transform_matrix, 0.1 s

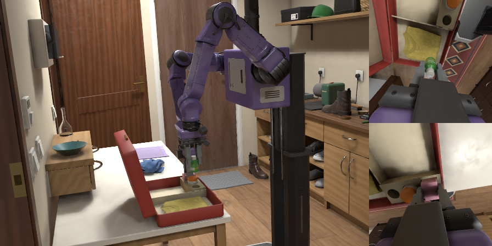R 383 37 65, 0 0 -100, 1 -100 0, 38. L 415 266 191, 0 0 -100, -100 -3 0, 29. Base. Camera 755 1618 619, -22 -95 -20, -97 24 -7
right matrix: 1.000 0.008 -0.004 0.383 0.008 -1.000 0.000 0.037 -0.004 0.000 -1.000 0.065; gripper: 0.038
left matrix: 0.035 -0.999 -0.004 0.415 -0.999 -0.035 -0.003 0.266 0.003 0.004 -1.000 0.191; gripper: 0.029
base: 0.000 0.000 0.000

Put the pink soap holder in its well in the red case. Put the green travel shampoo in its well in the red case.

right matrix: 1.000 0.009 -0.003 0.383 0.009 -1.000 -0.001 0.037 -0.003 0.001 -1.000 0.065; gripper: 0.053
left gripper: 0.026
